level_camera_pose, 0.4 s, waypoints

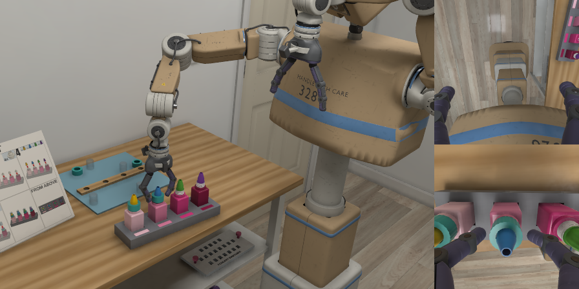R -126 850 1359, 0 100 1, 79 -1 61, 51, tips 0 -34 146, 0 34 146. L 228 424 1172, 0 100 0, -72 0 70, 126, tips 0 75 146, 0 -74 147. Base. Camera 973, 3 44 90, 100 -7 0
R468713590500600501579499561051t500500500i500500500 L557606543500600500428500570126t500500500i500500500 B500500500

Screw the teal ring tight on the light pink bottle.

R468713590500600501579499561042t500505500i500495500
